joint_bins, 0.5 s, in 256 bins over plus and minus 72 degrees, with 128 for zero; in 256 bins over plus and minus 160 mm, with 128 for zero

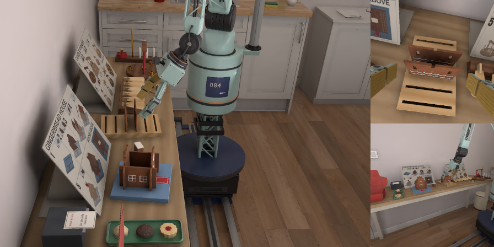R joints 23 37 131 -97 31 158, 565 -411 108, 3 -57 -82, -100 -5 0, 157. Torso joints 95. Base. Camera 2137 -440 944, -86 12 -50, 10 99 6

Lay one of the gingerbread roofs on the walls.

130 131 127 124 128 132 227 128 128 128 128
